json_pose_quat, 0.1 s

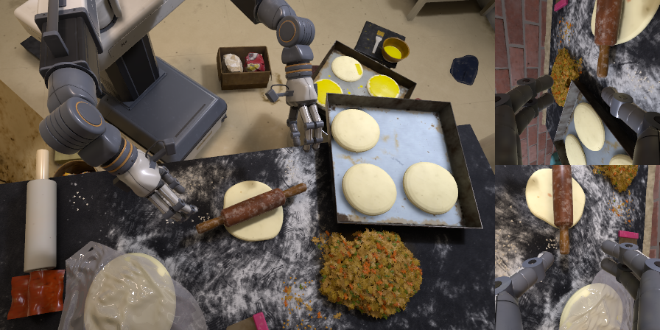R 624 -448 178, 62 13 -77, 73 -45 51, 54, tips 0 -36 145, 12 35 146, -12 35 147. L 757 -171 154, 61 -59 -53, -45 29 -84, 55, tips 0 37 145, 12 -35 146, -12 -35 146. Camera 770 -524 774, -13 34 -93, 82 57 9
{"right": {"position": [0.624, -0.448, 0.178], "rotation": [0.120, 0.793, 0.509, 0.313], "gripper": 0.054, "thumb": [0.000, -0.036, 0.145], "index": [0.012, 0.035, 0.146], "middle": [-0.012, 0.035, 0.147]}, "left": {"position": [0.757, -0.171, 0.154], "rotation": [0.164, -0.383, 0.787, -0.454], "gripper": 0.055, "thumb": [0.000, 0.037, 0.145], "index": [0.012, -0.035, 0.146], "middle": [-0.012, -0.035, 0.146]}}

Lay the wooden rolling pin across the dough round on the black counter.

{"done": true}
